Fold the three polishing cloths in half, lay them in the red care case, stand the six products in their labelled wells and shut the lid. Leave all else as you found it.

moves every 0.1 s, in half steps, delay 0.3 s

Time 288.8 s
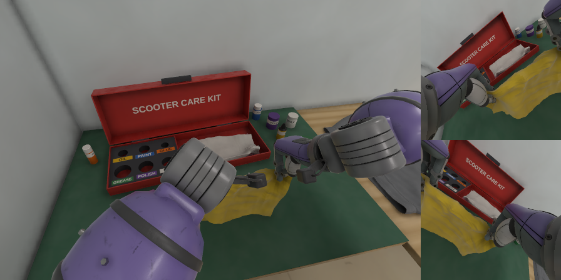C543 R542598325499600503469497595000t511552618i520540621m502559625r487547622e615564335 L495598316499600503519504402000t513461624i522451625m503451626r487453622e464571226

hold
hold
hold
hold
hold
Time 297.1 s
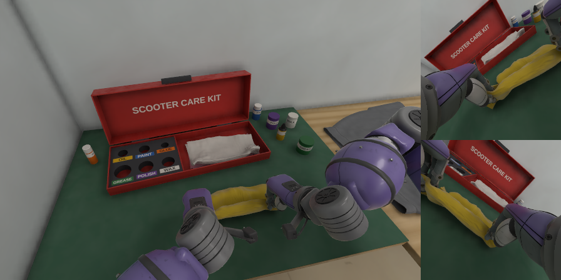C543 R542628324496599513468486594000t511552618i520540622m502559625r487547622e612577339 L496628315497599513519514403000t513461624i522451625m503451626r487453622e460587221

R506502477498500500500e487478496 L506502475498502498500e500498488
R506500475e485476494 L504502475e497496480
R504502477498500498500e483484495 L504502475498500498500
R504502477e483482495 L504500477
R503502479498500498500e485478494 L505502479498500500500
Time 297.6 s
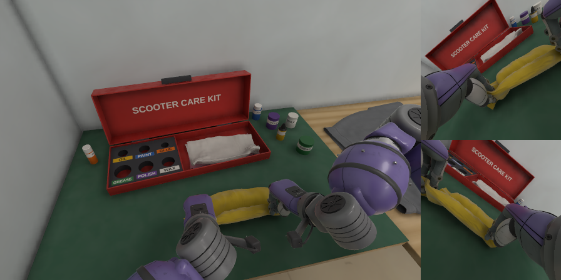C543 R543628319495599512469487594000t511552618i520540622m502559625r487547622e610574338 L497628310498599513519513403000t513461624i522451625m503451626r487453622e460587217

R501500482498502498500e483478493 L503502479498500500500
R498500488 L503502483
L502502489498500498500
hold
L502500498
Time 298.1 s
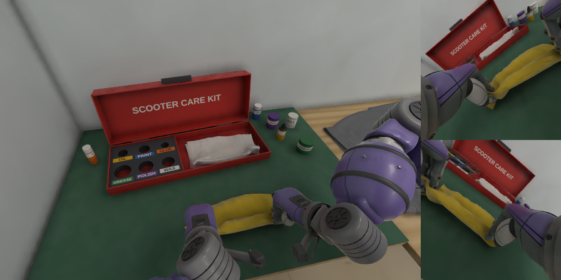C543 R543628313496599511469489594000t511552618i520540622m502559625r487547622e605569337 L498629304498599512519512402000t513460624i522451625m503451626r487453622e459587213

hold
hold
Rt508523487m503487494 Lt508458475i495526485
Rt506512494i499494496m502493496r499506501 Lt506470485i497516492m502506495r500493501
Rt504488504i501515504m502504499r499517501 Lt503496497i499493501m501489499r499486501
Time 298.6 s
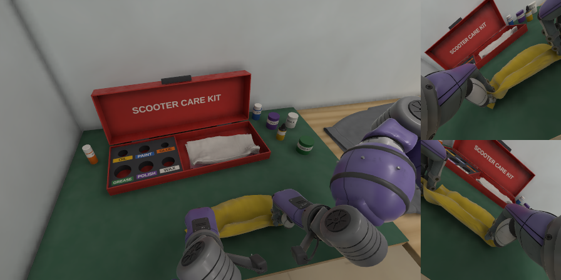C543 R543629313497599510469489595000t511552618i520540622m502559625r487547622e605569336 L498629302499599511519511402000t513460624i522451625m503451626r487453622e459587212

Rt503471507i501527504m501512500r500521501 Lt502516500i500480500m500480499r499478500
Rt503466507i500528503m501513500r501514499 Lt502521501i499479500m501483499r501484500
Rt504473505i501521502m500509500r501510499 Lt501520501i499483499m501486500r501490499
Rt501491500i500509500m500502500 Lt500508500i499493499r501494499
Rt500499500i500505500r500504500 Lm500497500
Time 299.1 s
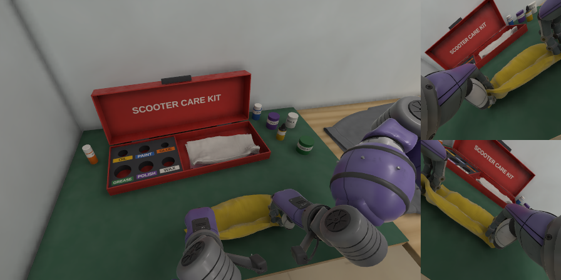C543 R543629313497599510469489595012t513536623i521558625m504568625r487566623e605569336 L498629302499599510519511402014t515467623i522438626m503436625r486435622e459587212

Ri499503500 Li500501500r500498500
Rt500501500i499502500 Lt500499500
hold
Ri501500500
Ri500499500
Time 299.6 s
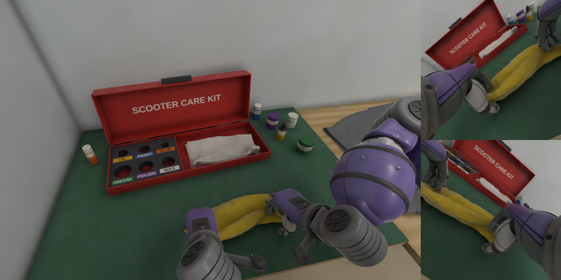C543 R543629313497599510469489595038t515520625i521573625m504573625r487573622e605569336 L498629302499599511519511402037t515480624i521427625m504427625r488427621e459587212

hold
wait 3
R500492502498498500500t500494500i500506500m500505500r500506500 L500490500t500507500i500493500m500494500r500494500
R500482502t500489500i500512500m500511500r500511500 L500480498500500502500t500512500i500488500m500488500r500488500
R501470506498500498500t500488500i500512500m500512500r500511500 L500468498t500512500i500488500m500489500r500489500
R499462508496500499500r500507500 L500462500498500502500r500493500
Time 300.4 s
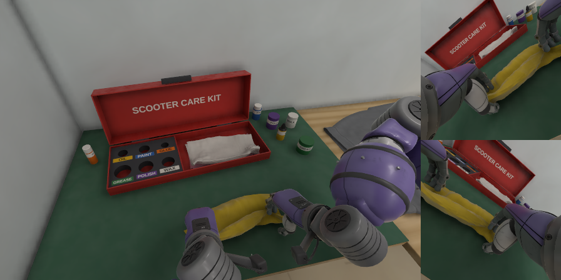C543 R543629313497599510469489595037t515521624i521572625m504573625r487573622e605569336 L498629302499599511519511402036t515479624i521428625m504427625r488427622e459587212

R498458511494500499500 L498458502496500501500
R500460512496502499500 L497460507496500499500
R501462516495504497500 L492462511494500499500
R502466522493504497500 L487464518494500499500
R502476526494504499500 L484474525491500497500e508476525
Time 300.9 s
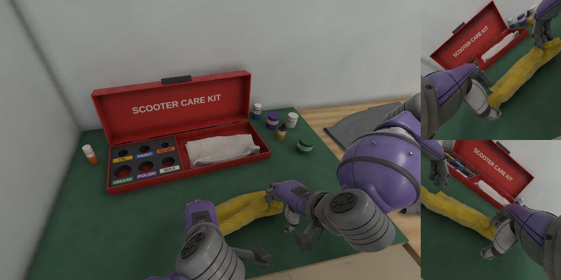C543 R543621314497600507468492595062t515508624i521585625m504586625r487586622e610566336 L498621302498600510519510402062t515492624i521414625m504415625r487414622e459583213

R502486526496504499500 L484486529491500497500
R501492520498504498500 L488494524
R500496514 L491496518498500500500
R501498508500502500500 L493498509
hold
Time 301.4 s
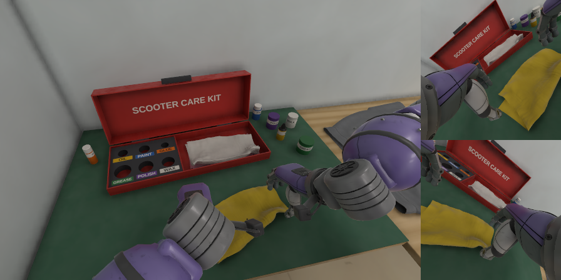C543 R544613320499600502472498596063t515508624i521585625m504586625r487586622e615564335 L495613307499600503519503402063t515492624i521414625m504415625r487414622e461578218

hold
hold
R499500508500496500500t500504500i500498500m500499500r500498500 L507500503498498500500t500494500i500505500m500505500r500505500
R499502520498492500500t501511499i500494500m500497499 L515500506496494499500t500487500i500507500m500503500
R501504532498488500500t500504500i500498500m500499500r500498500 L524504510496490499500t500497500i500502500m500501500r500501500
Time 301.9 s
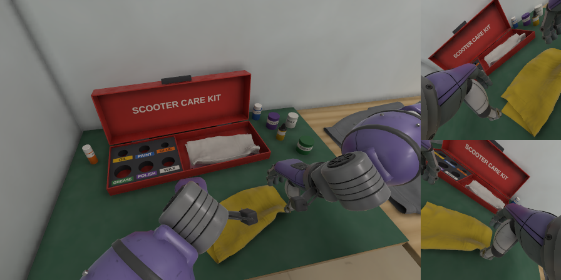C543 R544613322500600502473498596063t515508624i521585625m504586625r487586622e616564335 L494613309499600502519502402063t515492624i521414625m504415625r487414622e461578220

R500508538498484500500t500498500m500498500 L528506512494488499500t500493500i500504500m500503500r500502500
R501512540500484498500 L528510512492488499500t500503500i501500500m500502500r500501500
R501516540500486498500m500499500 L526514512489486498500
R500520536498490500500 L520520511487482496500i500499500
R499524533498494502500e522516500 L511522508487480494500
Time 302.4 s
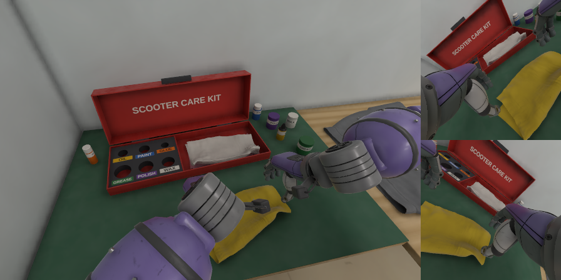C543 R544614329500600500464500593056t515512624i521582625m504583625r487584622e622567336 L499614311500600498526498403048t515483624i521421625m504419625r487418622e463576225

R500530526e512514500 L505526505487480492500
R499534520e509516503 L500530502485480492500
R500538514e505518503 L498532502487484494500
R500540510 L498532500491490497500
R501540504 L500526500496496499500
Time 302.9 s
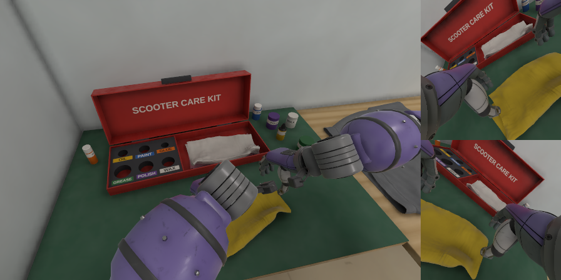C543 R544620337500600499458500591057t515511624i521583625m504583625r487584622e627572336 L503619313507599487541485410052t515487624i521420625m504420625r488419622e466576234

R500536500 L500518500
R500528498 L500512500
R500520498 L500510500
R500510500
hold
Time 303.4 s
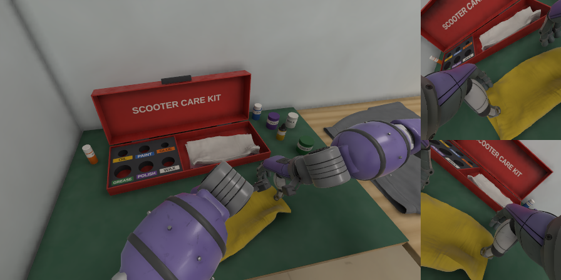C543 R544630339500600500458500591057t515511624i521583625m504583625r487584622e628577337 L503626313510598481546479414052t515487624i521420625m504420625r488419622e467578237

hold
R500500500
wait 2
L500504500
L500510500
L500516500
L498520500
L498516500
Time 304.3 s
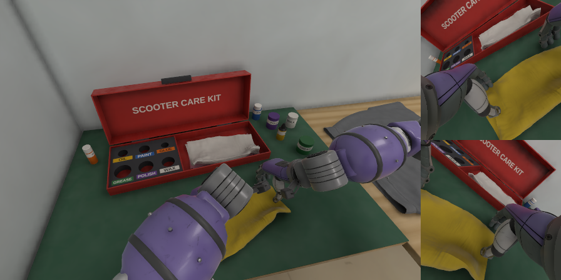C543 R544632339499600500458500591057t515511624i521583625m504583625r487584622e628578337 L503627313510598481546479414052t515487624i521420625m504420625r488419622e467579237

L500512500
Le500498500
hold
hold
hold
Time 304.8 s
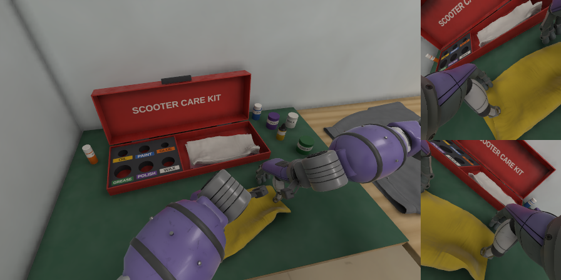C543 R544632339499600500458500591057t515511624i521583625m504583625r487584622e628578337 L503631313510598481546479414052t515487624i521420625m504420625r488419622e467581237

L500500500500498500500
L500502500
hold
L500504498
L500504498
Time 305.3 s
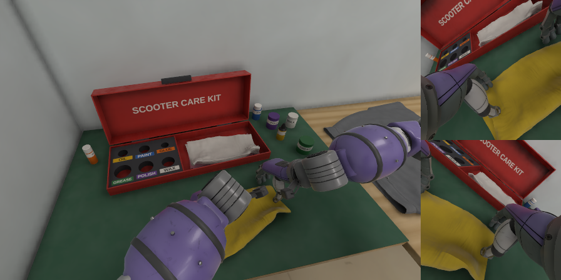C543 R544632339499600500458500591057t515511624i521583625m504583625r487584622e628578337 L503631313510598482547479414052t515487624i521420625m504420625r488419622e467581237

L500504498
hold
L500504500
hold
hold
hold
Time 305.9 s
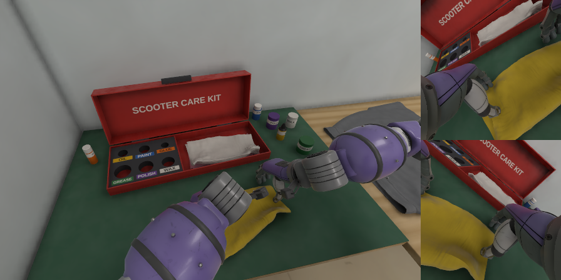C543 R544632339499600500458500591057t515511624i521583625m504583625r487584622e628578337 L503632313510598482547480414052t515487624i521419625m504420625r488419622e467581237

Rt500505500i500495500m500495500r500495500
hold
Rt500505500i500495500m500495500r500495500
Rt500504500i500495500m500495500r500495500
Rt500504500i500495500m500495500r500495500
Rt500504500i500495500m500495500r500494500 Li500500501
Rt500504500i500495500m500495500r500494500
Rt500504500i500495500m500495500r500494500
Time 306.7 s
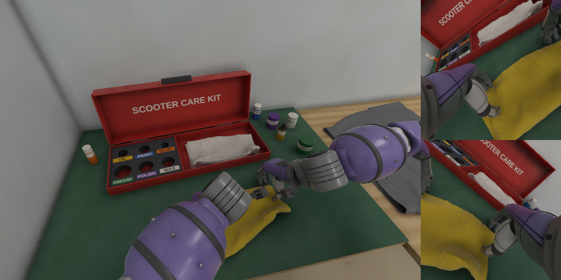C543 R544632339499600500458500591045t515516624i521576625m504576625r487577622e628578337 L503632313510598482547480414052t515487624i521420625m504420625r488419622e467581237

Rt500504500i500495500m500495500r500494500
Rt500504500i500495500m500495500r500494500
Rt500504500i500495500m500495500r500494500 Li500499500
Rt500505500i500495500m500495500r500494500
Rt499505500i500495500m500495500r500494500
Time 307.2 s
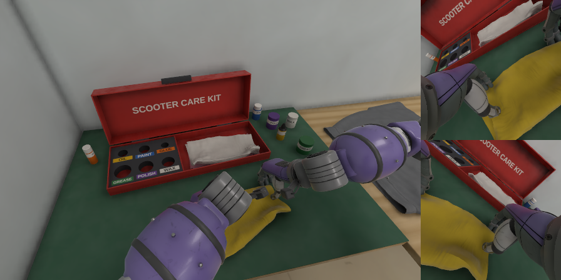C543 R544632339499600500458500591031t515522624i521568625m504568625r487568622e628578337 L503632313510598482547480414052t515487624i521420626m504420625r488419622e467581237

Rt499505500i500495500m500495500r500494500
Rt500505500i500495500m500495500r500494500
Rt500505500i500495500m500495500r500494500 Li500499499
Rt500505500i500494500m500495500r500494500
Rt500505500i500494500m500495500r500494499
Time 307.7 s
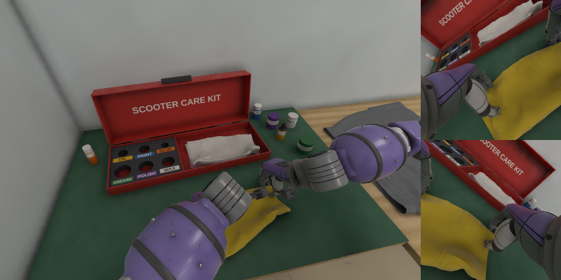C543 R544632339499600500458500591016t515529624i521560625m504560625r487558622e628578337 L503632313510598482547480414052t515487624i521420626m504420625r488419622e467581237

Rt500505500i500494500m500495500r500495499 Li500499500
Rt500506500i500494499m500495500
Rt500506500i500494499m500494500
Rt500508499 Li500499501
Rt501513496i499493497m500496498 Lm499500501
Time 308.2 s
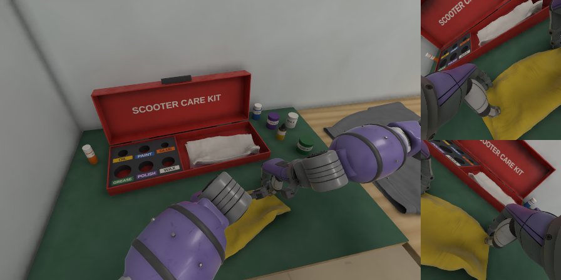C543 R544632339499600500458500591001t515536625i521552626m504552626r487549621e628578337 L503632313510598482547480414052t515487624i521420625m504420625r488419622e467581237

Rt503529488i498483493m501492495
Rt506543476i497474487m501487492
Rt507546472i497471485m501486491
hold
Lm500500499
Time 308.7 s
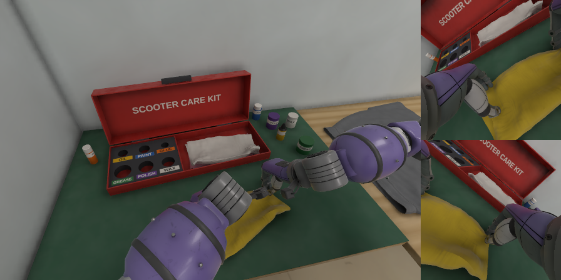C543 R544632339499600500458500591000t514538626i521551626m504550626r487547621e628578337 L503632313510598482547480414052t515487624i521420626m504420626r488419622e467581237

Rm501485491
hold
hold
Rt508545473
hold
hold
R500500502
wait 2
Li501498500
hold
R498496500
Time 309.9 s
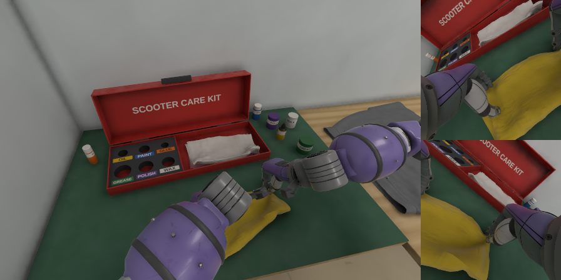C543 R544632339499600500458500591000t513540625i521550626m503550626r487547621e628578337 L503632313510598482547480414052t515487624i521420626m504420625r488419622e467581237

R498492500
R496486503 L498504502
R496484503 L497504505
R495482505 L497504509i500498500
R493482505 L496504511
R493484507 L494504513i499496500
R491486510 L492504513i500495500
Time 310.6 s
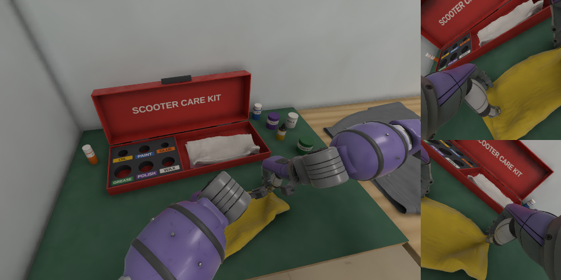C543 R543629339499600500458500591000t513540625i521550626m503550626r487547621e627577337 L502632313510598482547479414051t515487624i522421625m504420625r488419622e467581237

R492488513 L492504515i500494500m500499501
R490490514 L491502518i500493500
R490492516 L491502518i500493501
R490492516 L491504518i500494501m501498501
R490494516 L491504518i500494501
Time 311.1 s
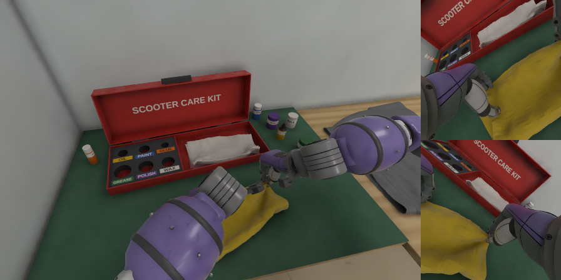C543 R541625341500600500458500591000t513540625i521550626m503550626r487547621e626576337 L501632316510598482547479414050t515487624i521423625m504421625r488419622e468582239

R492496513 L491504518
R494500511 L492504513i500493500m500497500
R495500509 L493504509i500492500
hold
L499504504
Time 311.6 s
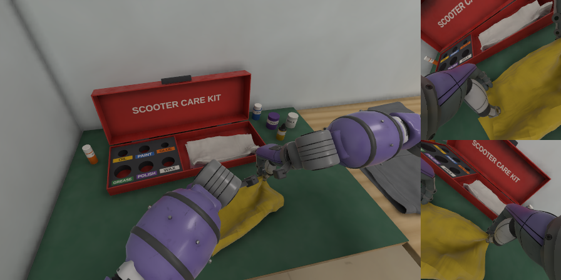C543 R539623345500600500458500591000t513540625i521550626m503550626r487547621e625575337 L499632320510598482547479414051t515487624i521421625m505421626r488419622e469582241

L498504502500500500500
hold
L498504502i500492500m499499500
R499500504e498494498 L497504505
R497500509e498492498 L495504509
R494500511 L492504513
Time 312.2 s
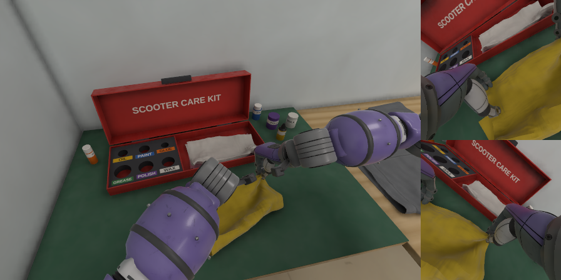C543 R538623346499600500458500591000t513540625i521550626m503550626r487547621e624575337 L498632322510598482546480414052t515487624i521420625m504419625r488419622e469582242

R492500513 L489506518500500500500
R492502515 L489506518502500502500
R492502515 L491506518504500501500m500500501
R490504514 L492508515507500503500
R490504512 L492508513511498506500
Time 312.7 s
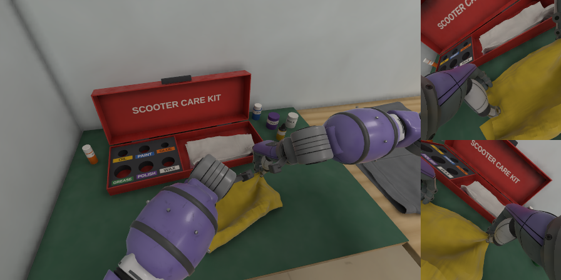C543 R537623348499600500458500591000t513540625i521550626m503550626r487547621e624574337 L497632324510598482546480414052t515487624i521420625m504419625r488419622e470583243

R493506507 L493510509513498508500i501493500m501499500
R494504503 L497510505513500508500m501498500e494498491
R496504499 L498510502513500508500e494500491
R495504497 L500508502513500506500i501495500
L500508500509500505500i500497501m500497501
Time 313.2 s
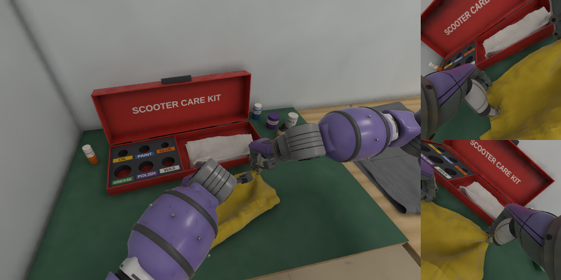C543 R535624351500600500458500591000t513540625i521550626m503550626r487547621e622575338 L495633328505600492548490413052t515487624i521418625m504421625r488419622e470584243

R500502498 L500506500507500503500
Li500504500
Lt500497500i500499499m500499500r500502500
Lt501487499i499504500m500503500r500503500
Lt501478497i499509500m500507499r500504500
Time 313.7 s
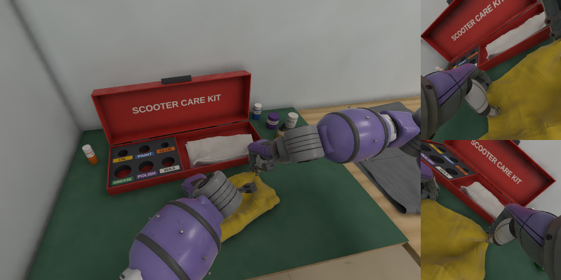C543 R535625350499600500458500591000t513540625i521550626m503550626r487547621e621575338 L495633328500600501548501412054t515487624i521414626m504421625r488419622e468584240

Lt501483497i500508499r500503500
L500506500t500493499i500505499m500507499r500505500
L502508500t499518503i500498500m499493501r500497500
L500500500500500500500t499519503m499491501r500495500
Lt500516502i500496501m499490502
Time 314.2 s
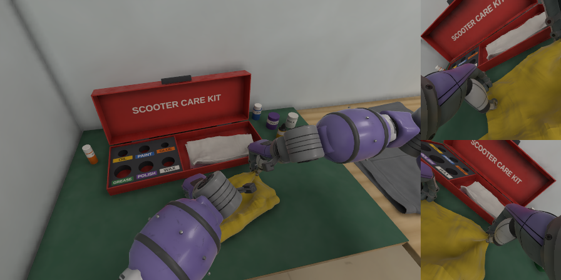C543 R535625350499600500458500591000t513540625i521550626m503550626r487547621e621575338 L495634328500600501548501412028t516468622i521422625m504426624r488423622e468584240

Lt500513500i500499500m500493501
Lt500510500m500499500
Lt500509500m500503500
Lt500507500
Lm500502500
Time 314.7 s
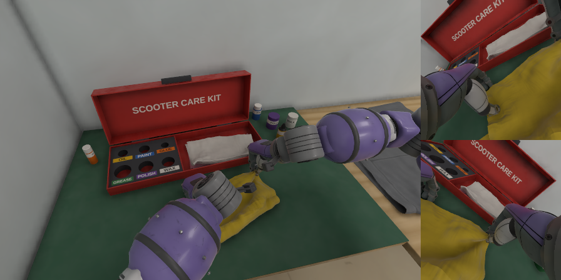C543 R535625350499600500458500591000t513540625i521550626m503550626r487547621e621575338 L495633328500600501548501412052t515485624i521420625m504416626r488419622e468584240

Lt500504500
Lt500502500m501502499
Lt501500500
hold
Lt501499500
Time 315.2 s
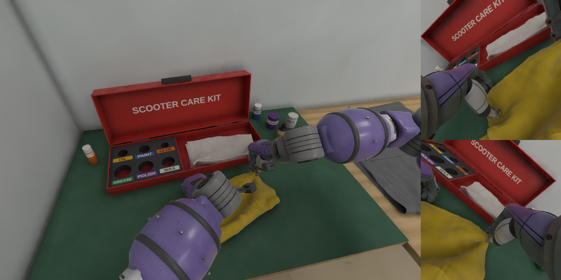C543 R535625350499600500458500591000t513540625i521550626m503550626r487547621e621575338 L495633328500600501548501412057t515491624i521420625m504419626r488419622e468584240

Lm500499500
L500502500t500498500
L500504500
L500506500t501497501
hold
L498508500t501496500
Lt501496500
Lt501495500
hold
Lt501494500
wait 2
Li500503500m500503500r500503500
Li500505500m500504500r500505500
L498506502t500494500i500505500m500504500r500505500
Lt500499500i500505500m500504500r500505500
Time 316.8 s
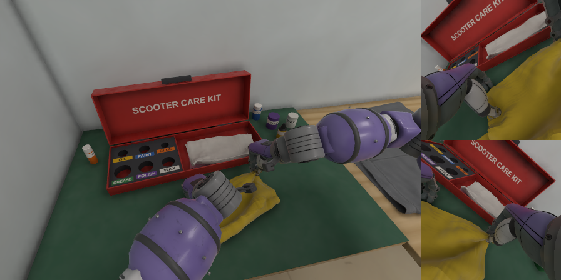C543 R535625350499600500458500591000t513540625i521550626m503550626r487547621e621575338 L495634328500600500548500412054t515489624i521420625m504419625r488419622e468584240

Li500505500m500504500r500505500
Li500505500m500504500r500505500
Lt501499500i500505500m499504500r500505500
Li500505500m499504501r500505500
Li500505500m500504501r500505500
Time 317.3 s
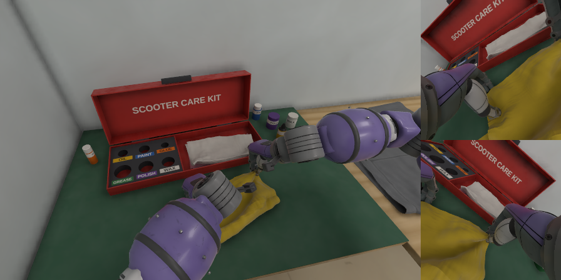C543 R535625350499600500458500591000t513540625i521550626m503550626r487547621e621575338 L495634328500600500548500412049t514490624i521427625m505426625r488427622e468584240

Li500506500m500505500r500505500
Li500507500m500506500r500505500
Li500507500m500506500r500505500
L502508498t500498500i500509499m500505500r500505500
L502510498i500510499m500506500r500505500
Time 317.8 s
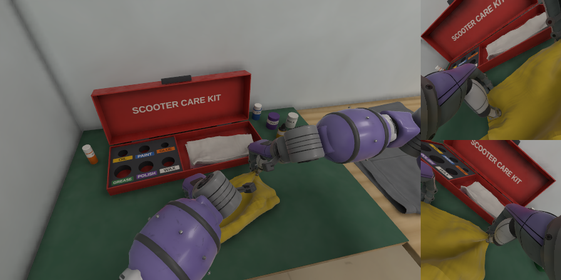C543 R535625350499600500458500591000t513540625i521550626m503550626r487547621e621575338 L495633328500600501548501412043t515491624i521432626m504433625r488436622e468584240

Li500511499m500506500r500506500
Li500511499m500506500r500506500
Li500513498m500506499r500506500
L503510495i500514497m500507499r500506500
Li500514497m500506500r500506500
